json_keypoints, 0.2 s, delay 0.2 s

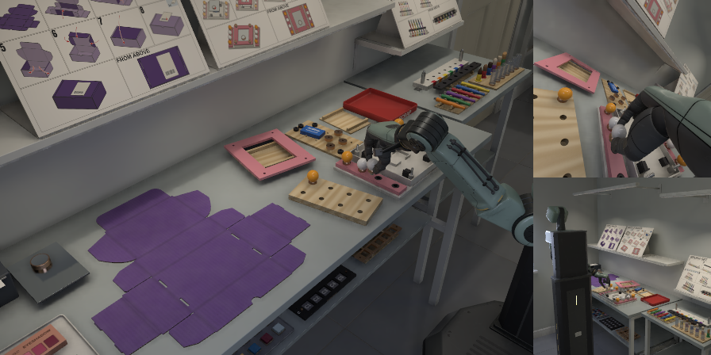R 220 -470 880, -13 -25 -96, -48 -83 28, 12, tips 20 34 148, 23 76 150, 8 54 76, -13 51 68. Base. Camera 1216 152 1623, -57 -59 -57, -71 71 -2
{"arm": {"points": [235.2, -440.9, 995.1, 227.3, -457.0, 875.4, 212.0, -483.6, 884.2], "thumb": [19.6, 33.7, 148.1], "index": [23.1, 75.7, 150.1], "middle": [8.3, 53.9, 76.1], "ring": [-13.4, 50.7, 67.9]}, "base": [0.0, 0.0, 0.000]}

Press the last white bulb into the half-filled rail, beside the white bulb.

{"arm": {"points": [220.7, -432.6, 994.5, 209.0, -453.1, 876.5, 199.3, -469.7, 882.0], "thumb": [22.8, 61.1, 139.2], "index": [25.7, 49.4, 139.8], "middle": [8.3, 53.9, 76.0], "ring": [-13.4, 51.8, 66.9]}, "base": [-0.1, 0.0, 0.000]}
